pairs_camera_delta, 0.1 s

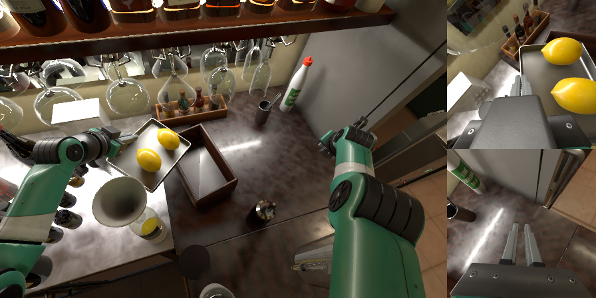R 343 -6 712, 20 4 98, 66 73 -16, 12. L -280 -38 641, 16 -19 97, 84 54 -3, 3. Base. Camera 805, 8 -51 -86

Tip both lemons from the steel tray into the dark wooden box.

R: position x=+0 y=+0 z=+0 rotation rx=+0.0 ry=-0.1 rz=+0.0 | L: position x=+33 y=-9 z=-6 rotation rx=+0.4 ry=-1.0 rz=+10.0 grip=-2 | base forward=+0 left=+0 turn_left=+0.0
